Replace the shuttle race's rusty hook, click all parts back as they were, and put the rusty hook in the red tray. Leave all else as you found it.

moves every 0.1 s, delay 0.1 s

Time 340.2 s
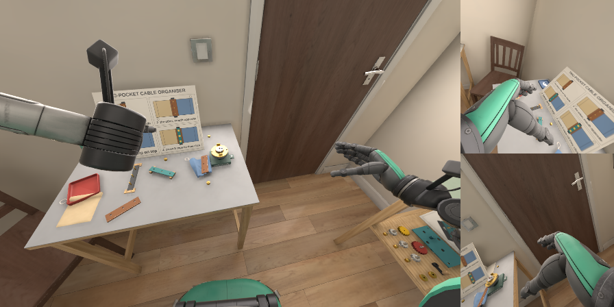C545 R579580327421539548547489587096t515488623i521606624m504606625r487607622l472604602e599582200 L439554323495561579600501506096t515512623i521394624m504394625r487393622l472396602e403483258

hold
B500503500
B501511500
B503523500
B505535500
B506545500
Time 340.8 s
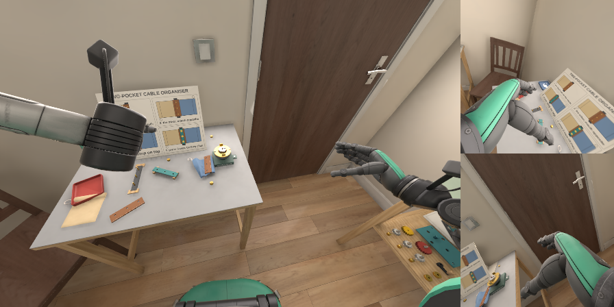C545 R578580327421538548547489587096t515488623i521606624m504606625r487607622l472604602e598582200 L439554323494561579600501506096t515512623i521394624m504394625r487393622l472396602e401483258

B507553500
B508560500
B509565500
L499500500 B509567500
B509566500
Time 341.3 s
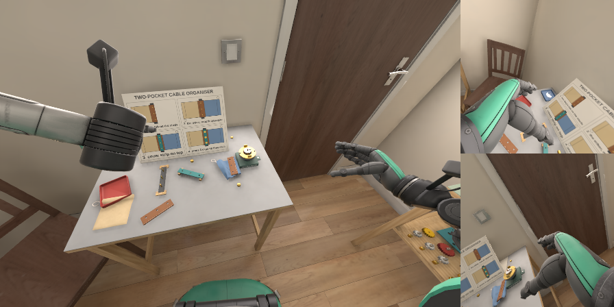C545 R579580327421539548547489587096t515488623i521606624m504606625r487607622l472604602e599582200 L439554323495561579600501506096t515512623i521394624m504394625r487393622l472396602e403483258

B508564500
B508560500
B507553500
B506543500
B504533500
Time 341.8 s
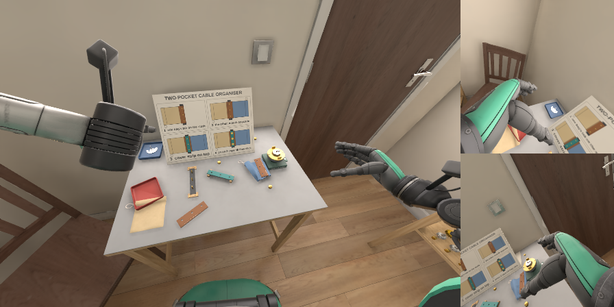C545 R579580327421539548547489587096t515488623i521606624m504606625r487607622l472604602e600582200 L439554323495561579600500506096t515512623i521394624m504394625r487393622l472396602e404483258

B503521500
B501510500
hold
hold
hold
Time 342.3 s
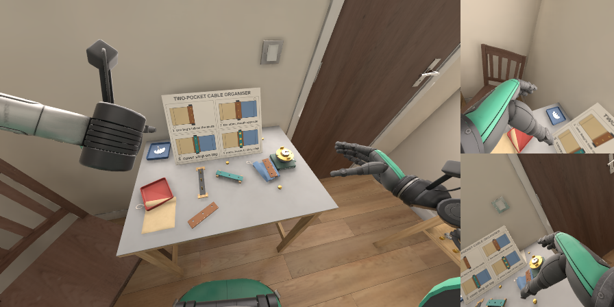C545 R578580327421539548548489587096t515488623i521606624m504606625r487607622l472604602e599582200 L439554323495561579600501506096t515512623i521394624m504394625r487393622l472396602e402483258

hold
hold
hold
hold
hold
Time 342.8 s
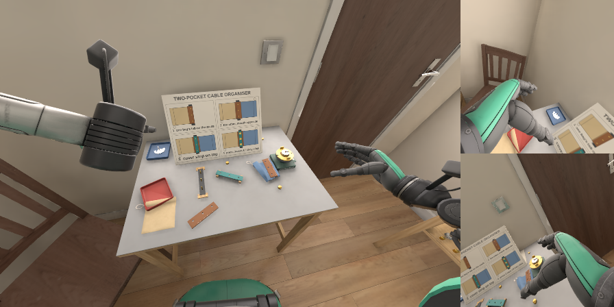C545 R579580327421539548547489587096t515488623i521606624m504606625r487607622l472604602e599582200 L439554323495561579600501506096t515512623i521394624m504394625r487393622l472396602e403483258

L500501499500500499500
L499504498498499496500
L499509497496497492500e495502496
L500514495495496487500e493502494
L502518493494494482500e489504492
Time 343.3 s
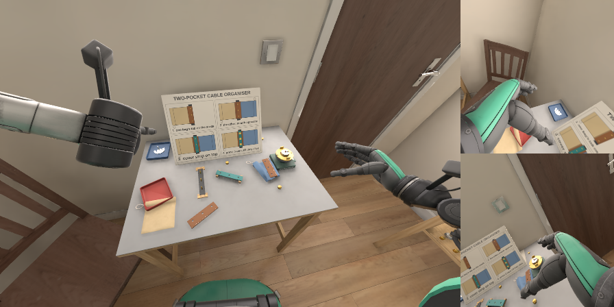C545 R579580327421539548547489587096t515488623i521606624m504606625r487607622l472604602e599582200 L439557322499564576599491510096t515512623i521394624m504394625r487393622l472396602e401484257

L505521490492492476500e485506489
L509523488491490471500e483509487
L515522486491489466500e481511484
L522519486491487461500e479513482
L530513487491484456500e478516481
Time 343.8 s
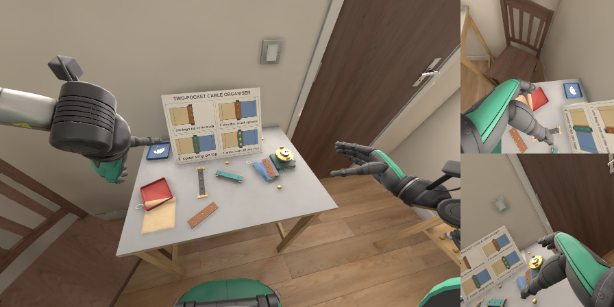C545 R579580327421539548547489587096t515488623i521606624m504606625r487607622l472604602e599582200 L446569315521570569578445531096t515512623i521394624m504394625r487393622l472396602e393489250

L538504490491482451500e477519480
L543492494491479446500e476523478
L545477501492476442500e476526477
L542462509493473439500e477530477
L534447517493471436500e478534477
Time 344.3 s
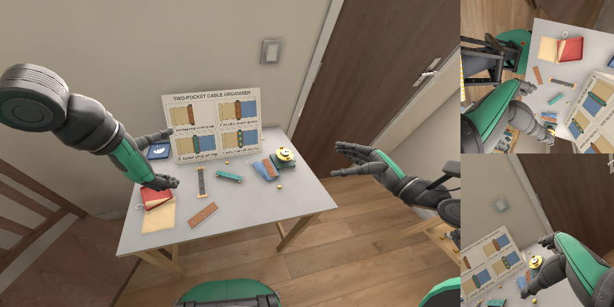C545 R579580327421539548547489587096t515488623i521606624m504606625r487607622l472604602e599582200 L468562314549544576488418556096t515512623i521394624m504394625r487393622l472396602e382499240

L520435526493469434500e479538477
L501428534492466433500e481541479
L479427539490465433500e484543480
L458432541489464432500
L439446540487463433500
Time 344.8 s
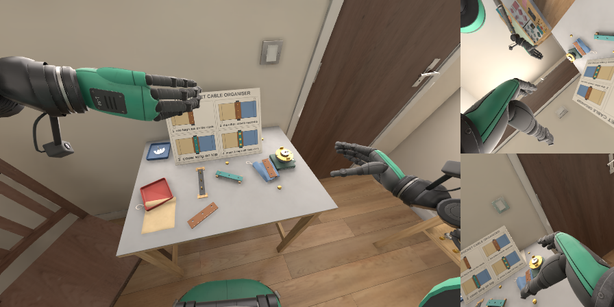C545 R579580327421539548547489587096t515488623i521606624m504606625r487607622l472604602e599582200 L465526332524511596403499524096t515512623i521394624m504394625r487393622l472396602e374518230

L425464536484464435500
L418485530482465437500
L417507523480466440500e500548491
L423528516477468443500e503544494
L434544508475471447500e505540495
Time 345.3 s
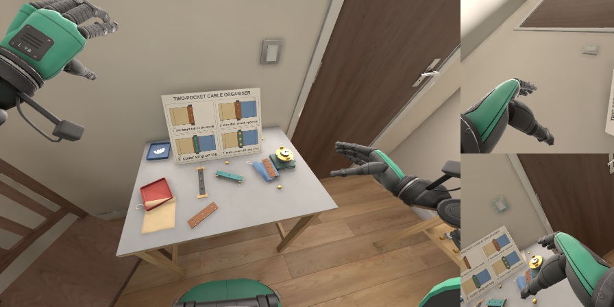C545 R579580327421539548547489587096t515488623i521606624m504606625r487607622l472604602e599582200 L425522346489540591459581459096t515512623i521394624m504394625r487393622l472396602e373540224

L449556500474474451500e507539498
L464561494473477456500e508535500
L478562489473481461500e509531502
L491557485474485466500e509527502
L500552482476488471500e509523502
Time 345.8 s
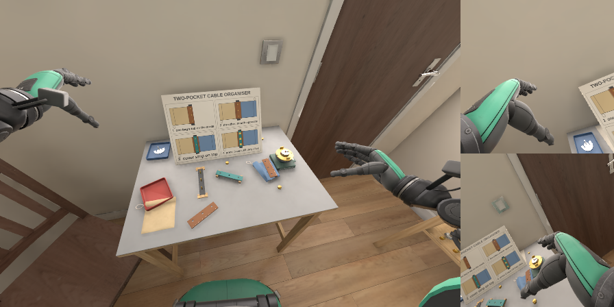C545 R579580327421539548547489587096t515488623i521606624m504606625r487607622l472604602e599582200 L409552342507580560537554424096t515512623i521394624m504394625r487393622l472396602e377558224

L507545482478491476500e508520503
L510537482480494480500e508517504
L512529484483496484500e507514504
L511521487486497488500e504510503
L509515490490498491500e503506503
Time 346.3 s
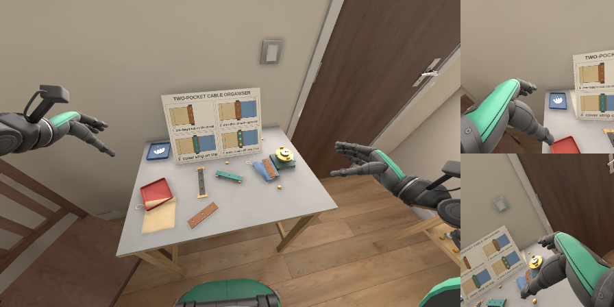C545 R579580327421539548547489587096t515488623i521606624m504606625r487607622l472604602e599582200 L414570333530589535558512419096t515512623i521394624m504394625r487393622l472396602e381567225

L505508494494499495500e502504502
L502504497497500498500
hold
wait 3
Li499500500m500513500r500505501
Li497500500m500539491r500528499l501515506
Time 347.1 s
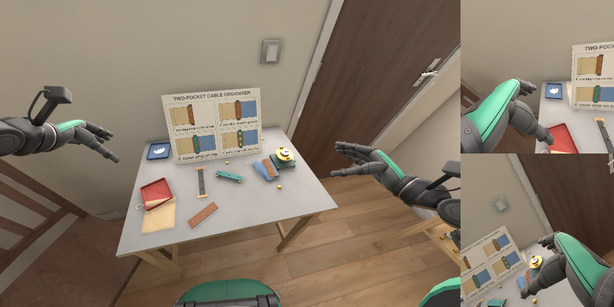C545 R579580327421539548547489587096t515488623i521606624m504606625r487607622l472604602e599582200 L416573331534589530559504419096t515512623i521394624m504394625r487393622l472396602e381568226

Li495500500m501557468r501560477l505546502
Li495500500m502547454r502559452l507563478
Lm502523460r504534448l506548454
Lr502508467l504520458
Lm500501493l501501479
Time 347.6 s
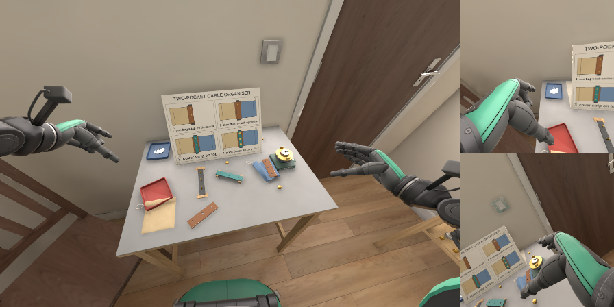C545 R579580327421539548547489587096t515488623i521606624m504606625r487607622l472604602e599582200 L416573331534589530559504419072t515512623i515395624m506456578r490460573l479463573e381568226

Ll500499493
Lm500500499r500500499l500499497
L500501503t500496501i500509502r500500499
L500506511t500491502i500515502
L500512519t500489501i500516501
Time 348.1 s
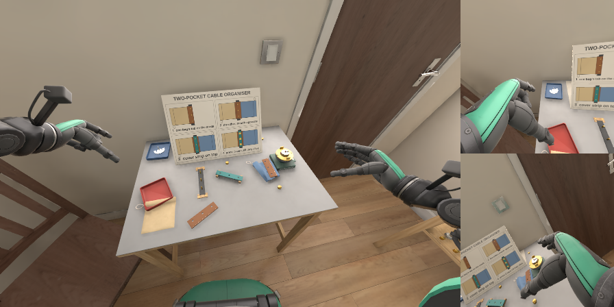C545 R579580327421539548547489587096t515488623i521606624m504606625r487607622l472604602e599582200 L416573332534589530559504419067t515510624i515400625m506456575r490460566l478461560e381567227

L499515525t500487500i500512500
L499517527t500490500i500511500
L500518529t500489500i500512500
L500519530t500488500i500512500
L500519530t500489500i500511500
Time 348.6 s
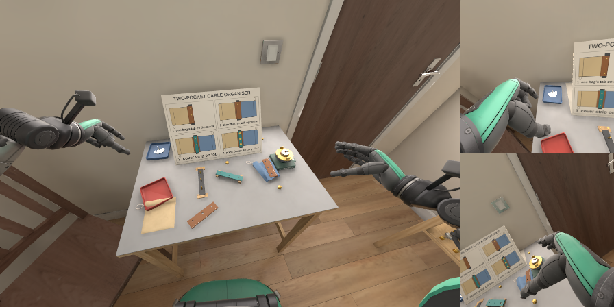C545 R579580327421539548547489587096t515488623i521606624m504606625r487607622l472604602e599582200 L415581345535589529559504419039t515492625i515421626m506456574r490460566l478461560e384570237

L499519530t500490500i500505500
L499519531t500491500i500504500
L499519531t500495499i501509498m500500499r500500499l501500499
L500520530t500501500i500501500m500501500r499500500
L500519530501500500500t500498500m500500501r499500500
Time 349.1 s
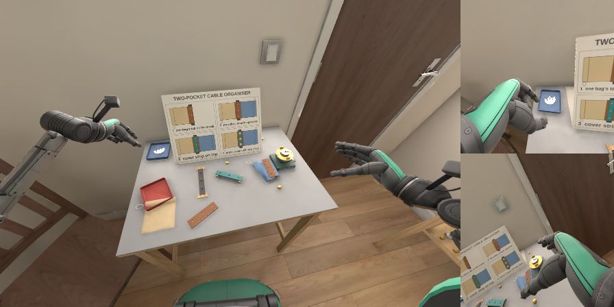C545 R579580327421539548548489587096t515488623i521606624m504606625r487607622l472604602e599582200 L414591361535589529559504419019t515479624i516433625m506456574r490460566l479461560e392575249

L499519530t501486497i501511497m500500499r500500499l500500499
L499519530t500499500i500499500m500500499r501500500
L499520529t499500500m500499500l500500501
L499520528i499492502m500500501r500500501l500500501
L500522524500500501500t500501501
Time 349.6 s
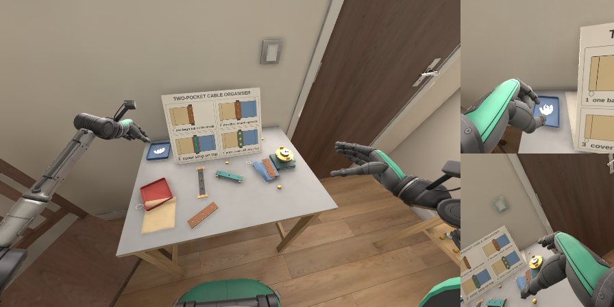C545 R579580327421539548547489587096t515488623i521606624m504606625r487607622l472604602e599582200 L414601376535589530559504419017t515476624i516431625m506456574r490460566l479461559e400577260

L500522520
L500522515
L499521512
L500520510
L499517507
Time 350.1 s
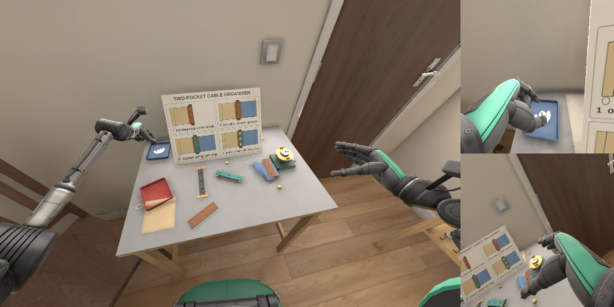C545 R579580327421539548547489587096t515488623i521606624m504606625r487607622l472604602e599582200 L413611385534589529558504419018t515476625i515430626m506457574r490460566l478461560e406578266

L500510504
hold
hold
hold
L497508500t500497500i500502500
L495516501t500494500i500506500
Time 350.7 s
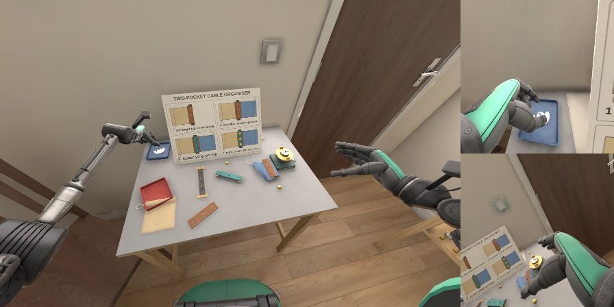C545 R579580327421539548547489587096t515488623i521606624m504606625r487607622l472604602e599582200 L413615387534589530559505419018t515476625i515430626m506457574r490460566l478461560e408578267

L496520500
L498517500t501488497i501511497m500500499r500500499l501500499
L500511500t500499500i500502500m500499500r500499500l501500500
L500505500m500499500r500499500
Lm500500501r500500501
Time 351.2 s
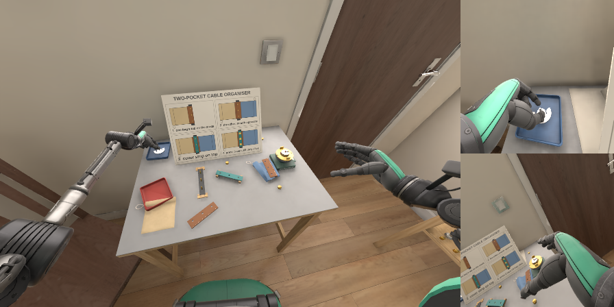C545 R579580327421539548547489587096t515488623i521606624m504606625r487607622l472604602e599582200 L412623387534589530559504419005t516467624i516438625m506456574r490460566l479461559e410579267

hold
hold
hold
L499499499
hold
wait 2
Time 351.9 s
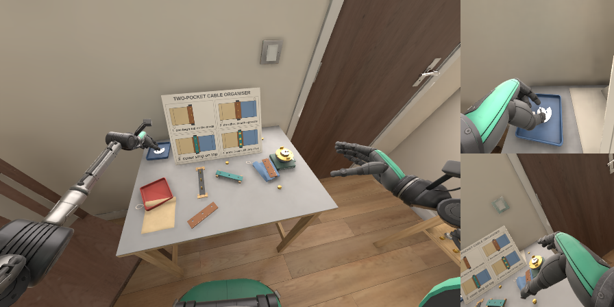C545 R579580327421539548547489587096t515488623i521606624m504606625r487607622l472604602e599582200 L411623387534589530559504419009t515471625i516436626m506456575r490460567l479461560e409579267

Lt500493500i500506500
hold
Lt500493500i501507500
Lt500494500i501507500
Lt500494500i501507500
Lt500494499i501506499
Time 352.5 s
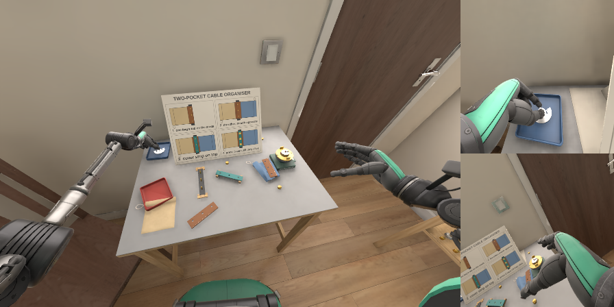C545 R579580327421539548547489587096t515488623i521606624m504606625r487607622l472604602e599582200 L411623387534589530559504419000t515462625i516444627m506456575r490460567l479461560e409579267

L500499500t500495498i501507498m500500499r500500499l500500499
L500497500m500500497r500500497l500500498
L500493500l500500497
L500489500t501493498i500503499m500500497r500500497
L500487500m500500497r500500497l500499498
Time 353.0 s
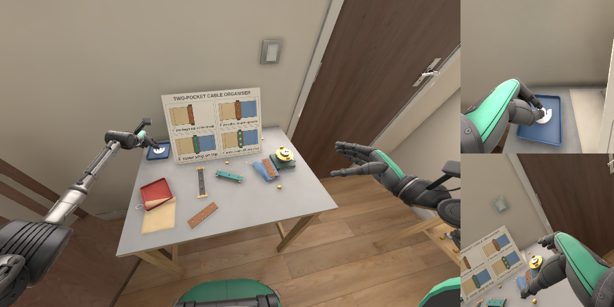C545 R579580327421539548547489587096t515488623i521606624m504606625r487607622l472604602e599582200 L412620387534589530559504419000t514464625i517448626m506456572r490460564l479461557e409579267

L500486500
L500489500
L500494500
Lt502493498m500500499r500499499l500500499
hold
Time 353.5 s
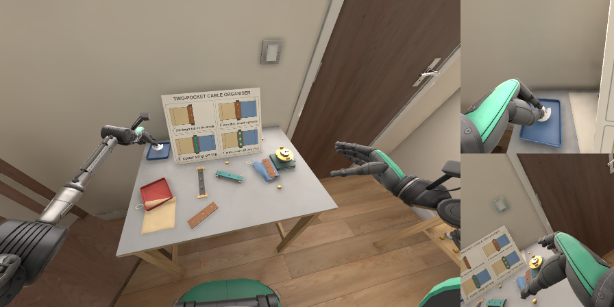C545 R579580327421539548547489587096t515488623i521606624m504606625r487607622l472604602e599582200 L412616387534589530559505419000t514463625i517448626m506456569r490460561l479460556e408578267

hold
L500489493e490498493
L501478484500502499500
L503473470499506499500
L505475459498510499500
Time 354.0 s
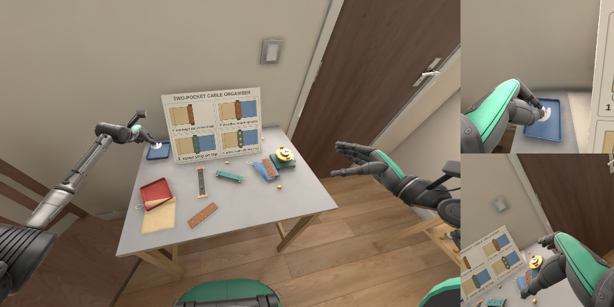C545 R579580327421539548547489587096t515488623i521606624m504606625r487607622l472604602e599582200 L412610381536589529556504417000t515463625i516448626m506456569r490459561l478460555e402577262

L507481451497514499500
L510486448497517498500
L515490449496519498500
L521491453496520498500
L529493460496521499500
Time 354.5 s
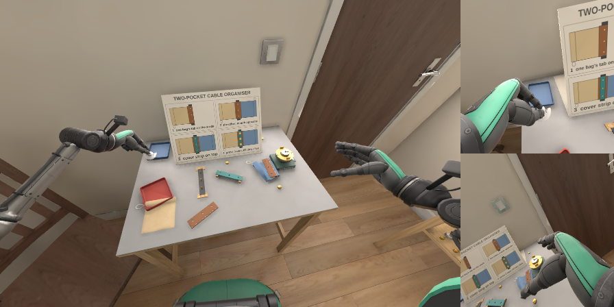C545 R579580327421539548547489587096t515488623i521606624m504606625r487607622l472604602e599582200 L420603356542590513531499405000t515463625i516448626m506456569r490459561l478460555e389574244

L535496468495521499500
L541499476495521500500
L546501483495520500500
L551502487496520500500
L553502490496520501500
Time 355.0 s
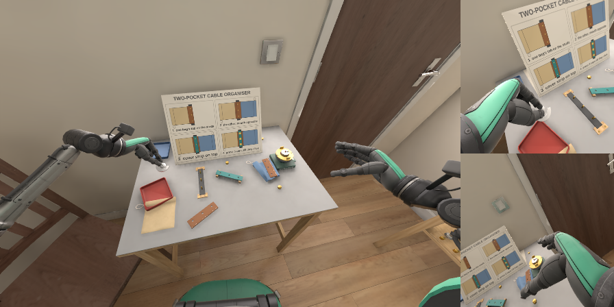C545 R579580327421539548547489587096t515488623i521606624m504606625r487607622l472604602e599582200 L441603343543590491497491400000t515463625i516448626m506456569r490459561l478460555e390575245

L553503490496521501500
L553503491496520501500
L553503490496520501500
L553503490496520501500
L553503490496520501500
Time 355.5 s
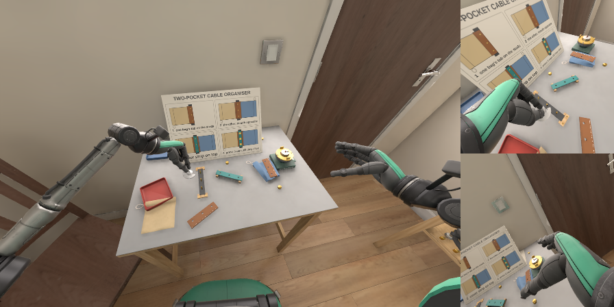C545 R579580327421539548547489587096t515488623i521606624m504606625r487607622l472604602e599582200 L467605337533590471463484409000t515463625i516448626m506456569r490459561l478460555e400579258

L553503491496519501500
L552503491497519501500
L550506490497520501500
L542515491497519501500
L532525494497518501500
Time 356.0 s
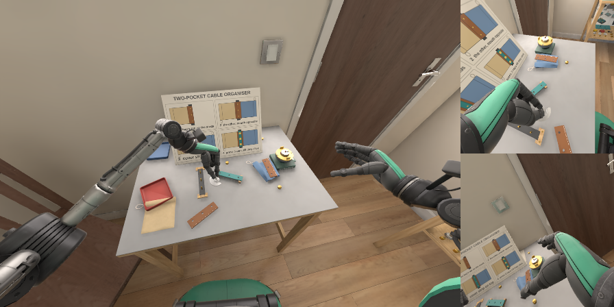C545 R579580327421539548548489587096t515488623i521606624m504606625r487607622l472604602e599582200 L491609332518588456435477428000t515463625i516448626m506456569r490459561l478460555e417580271

L518530497498514501500
L508528499499510501500
L501517499500505501500
L500506499
L499500500500500500500
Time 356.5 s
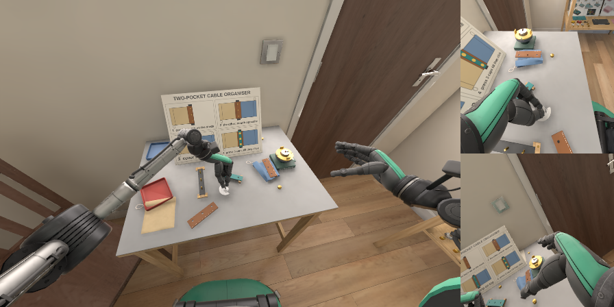C545 R579580327421539548547489587096t515488623i521606624m504606625r487607622l472604602e599582200 L496619331509587452425474439000t515463625i516448626m506456569r490459561l478460555e423581274

L500500500
hold
L500503500
L500508500498500499500
L499513500497500499500
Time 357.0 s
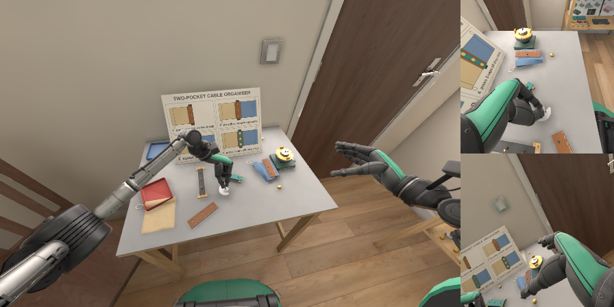C545 R579580327421539548547489587096t515488623i521606624m504606625r487607622l472604602e599582200 L496621331510586451425474440000t515463625i516448626m506456569r490459561l478460555e424581274

L499515501497500499500
L500512500498500499500
L500506500
hold
hold
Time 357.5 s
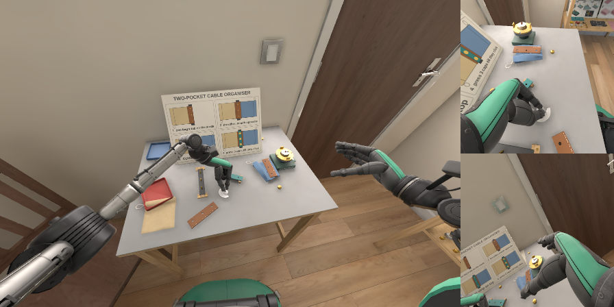C545 R579580327421539548547489587096t515488623i521606624m504606625r487607622l472604602e599582200 L496625332511585448424473440000t515463625i516448626m506456569r490459561l478460555e426582274

hold
Lt501496499i500501500
Lt500499500i500499500
Lt500501500
Lt500502500i500499500
Lt500502499i500498500
Lt500502499i500497500
Lt500507500i499490500m500500502r500500502l500500502
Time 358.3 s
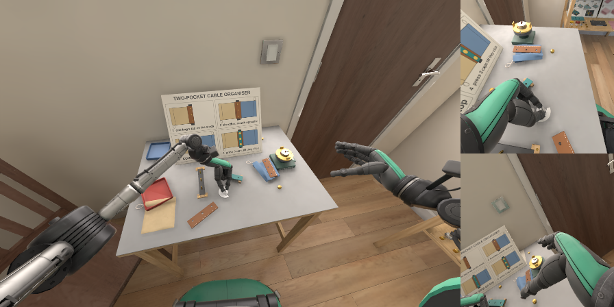C545 R579580327421539548547489587096t515488623i521606624m504606625r487607622l472604602e599582200 L496626332511585448424473440000t516466625i516445626m506456569r490459561l478460555e425582273

Lt500507500i499490500m500500504
Lt500504500m500500502r500500503
Lm500500502l500500502
Lm500500502r500500502
Lr500500502
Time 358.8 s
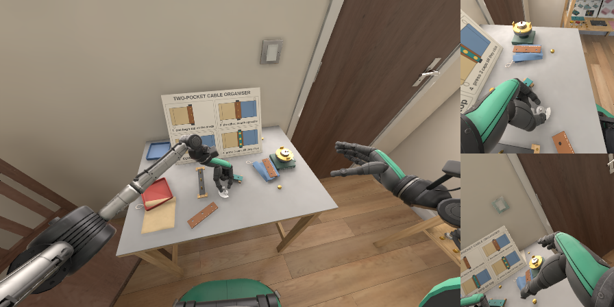C545 R579580327421539548547489587096t515488623i521606624m504606625r487607622l472604602e599582200 L496626332511585448424473440011t515472625i515435626m507456573r490459564l478460558e425582274

L500493500m500500502
L500482500r500501501l501501501
L496469501500497500500
L487460503501492499500e481491500
L476456503502488498500
L466457502502485498500
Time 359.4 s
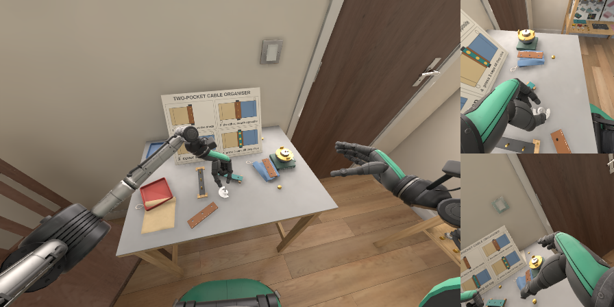C545 R579580327421539548547489587096t515488623i521606624m504606625r487607622l472604602e599582200 L492613332515585450429474435011t515472625i515435626m507456574r490460566l479461559e418579273

L458464499502483499500
L451472497503481499500
L447481495504481500500
L444487493504482500500
L444491492503482500500
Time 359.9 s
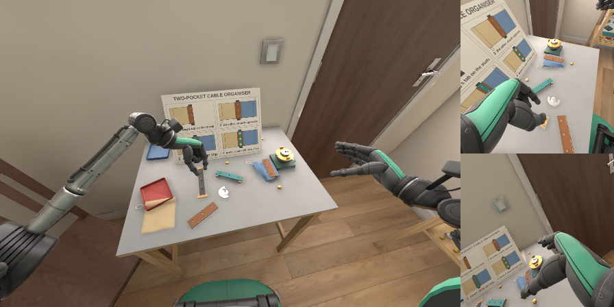C545 R579580327421539548547489587096t515488623i521606624m504606625r487607622l472604602e599582200 L470598331530588463452481414011t515472625i515435626m507456574r490460566l479461559e398576259

L443492491503482500500
L443492491504482500500
L443491491504482500500
L443491491504482500500
L443491492503482501500
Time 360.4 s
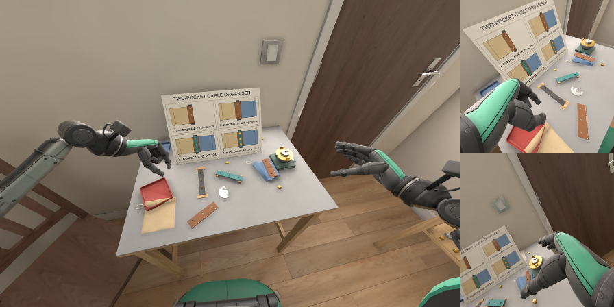C545 R579580327421539548547489587096t515488623i521606624m504606625r487607622l472604602e599582200 L442593327540590481482488403011t515472625i515435626m507456574r490460566l479461559e382566236

L444491491503482501500e482472458
L445491491504482500500e494491460
L445492490504482500500e505510463
L443493490503482500500
L443493490503482501500
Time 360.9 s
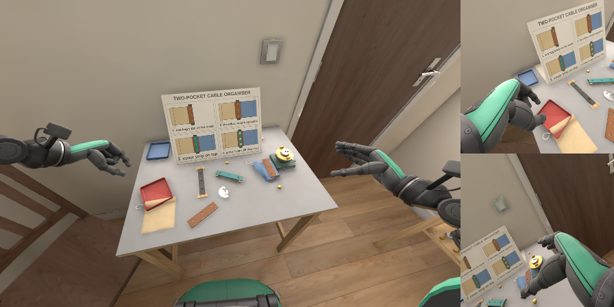C545 R579580327421539548547489587096t515488623i521606624m504606625r487607622l472604602e599582200 L415588324543590501513495401011t515472625i515435626m507456574r490460566l479461559e379563216

L444494490503482501500
L444493490503482501500
L444493490503482500500
L446494490503482500500
L450495490503483500500
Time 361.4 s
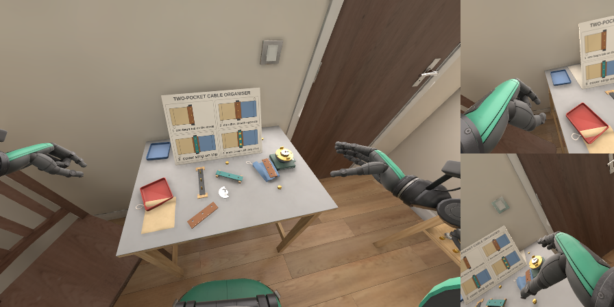C545 R579580327421539548547489587096t515488623i521606624m504606625r487607622l472604602e599582200 L387584320540590520543501409011t515472625i515435626m507456574r490460566l479461559e385571207

L462496493503487501500
L480499496501493501500
hold
hold
hold
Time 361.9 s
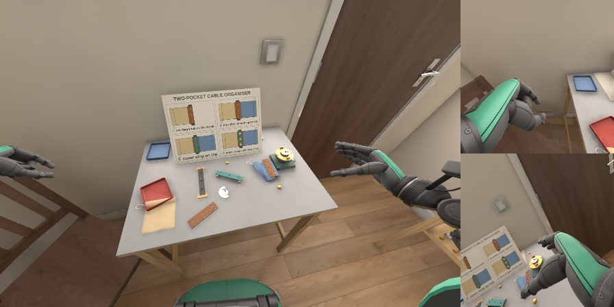C545 R579580327421539548547489587096t515488623i521606624m504606625r487607622l472604602e599582200 L374583318535589529556505417011t515472625i515435626m507456574r490460566l479461559e387572206

hold
R500498501500500502500
R499494503501502506500
R498487507503503513500e499503503
R498480510504505520500e499504505
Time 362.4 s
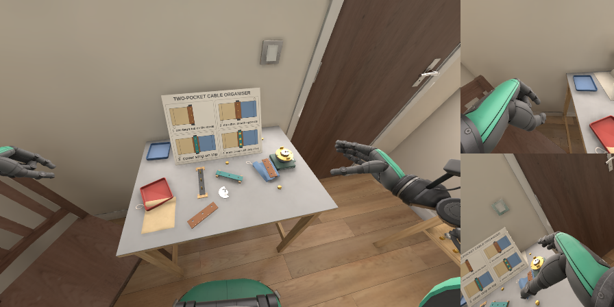C545 R578577329419531550550492586096t515488623i521606624m504606625r487607622l472604602e599583201 L374583318535589528556505417011t515472625i515435626m507456574r490460566l479461559e387572206

R499473513505506527500e499505508
R502467515506507535500e497508510 L500499500
R507463516507507542500e496509512
R513462516507507549500e496510513
R521462516507507555500e495511515
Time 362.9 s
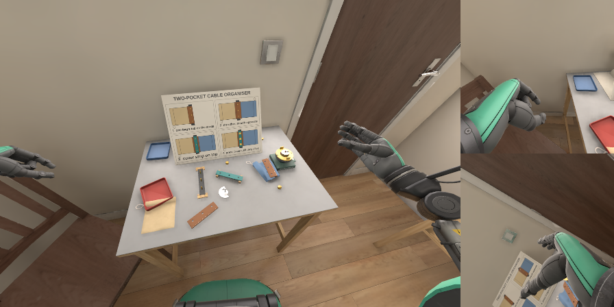C545 R581559336424473559556519580096t515488623i521606624m504606625r487607622l472604602e598587206 L374582318535589528556505417011t515472625i515435626m507456574r490460566l479461559e387572206

R528467515507506562500e495511517
R535474514508505567500
R540487514508504571500
R542501515507503574500e494510523
R539517515507502577500e496508524
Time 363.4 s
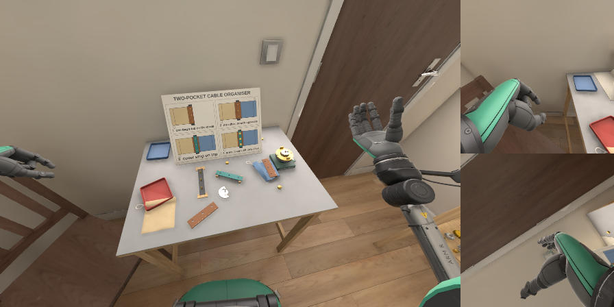C545 R602546344503417556513556582096t515488623i521606624m504606625r487607622l472604602e594593216 L374583318535589528556505417011t515472625i515435626m507456574r490460566l479461559e387572206

R532533516507502579500e496508525
R521548517507504579500e495508527
R508558518505505579500e495506530
R492562520503507579500e496503533
R477560524500507576500e498500539
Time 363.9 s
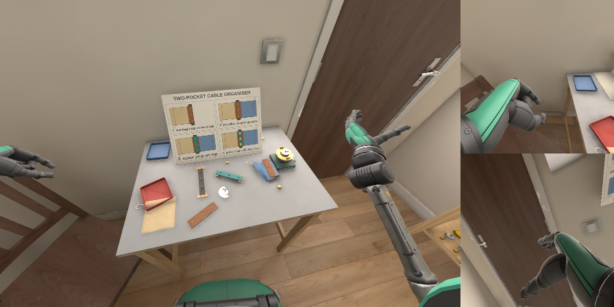C545 R613573353588486546458521588096t515488623i521606624m504606625r487607622l472604602e591596230 L374582318535589528556504417011t515472625i515435626m507456574r490460566l479461559e387572206

R466548527498507568500e501496543
R461535527495505560500e504493544
R458520524493504552500e505489542
R457510520492504547500e505486540
R458502515490504542500e504484536 L500499500
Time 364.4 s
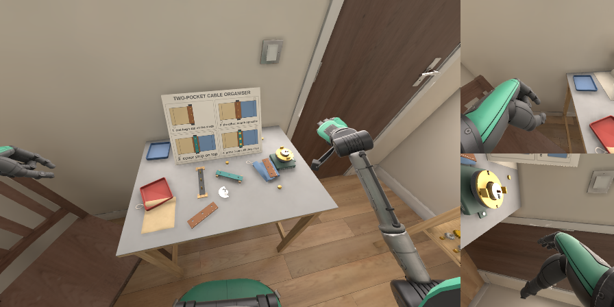C545 R592593364561572533464488593096t515488623i521606624m504606625r487607622l472604602e592592252 L374582318535589528556504417011t515472625i515435626m507456574r490460566l479461559e387572206

R460498510489503537500e504484532
R463493505489503532500e504484528
R468490501488503527500e504485524
R473488499489503523500e503485521
R477488498490502518500e502487517
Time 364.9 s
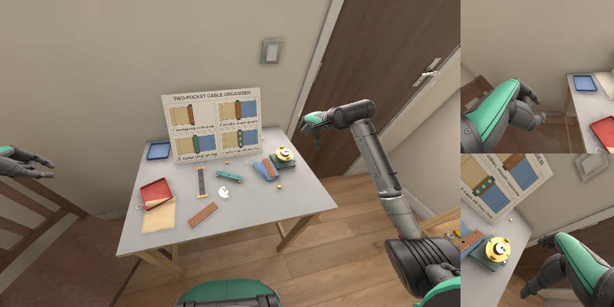C545 R573591366516598512476492597096t515488623i521606624m504606625r487607622l472604602e594584266 L374582318535589528556504417011t515472625i515435626m507456574r490460566l479461559e387572206

R482489497492502514500e501489513
R487491497493501511500e501492510
R492493498496501507500e501494506
R496497499498500504500e501497503
R499499500499500501500
